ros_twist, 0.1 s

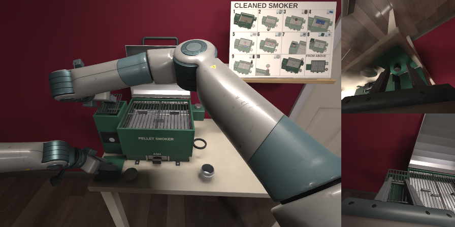R 784 48 276, 75 -27 -60, -34 -94 0, 43. L 646 94 31, 39 -43 -82, 74 67 0, 55. Base. Head -18 34. Camera 140 -26 607, 79 -26 -56, -31 -95 0

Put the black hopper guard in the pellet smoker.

right_twist: {linear: {x: 0.004, y: -0.009, z: -0.104}, angular: {x: 0.00, y: 0.00, z: 0.00}}
right_gripper: {position: 0.033}
left_twist: {linear: {x: 0.000, y: 0.000, z: 0.000}, angular: {x: 0.00, y: 0.00, z: 0.00}}
left_gripper: {position: 0.055}
cmd_vel: {linear: {x: 0.000, y: 0.000}, angular: {z: 0.00}}
head: {pan: 0.00, tilt: 0.00}
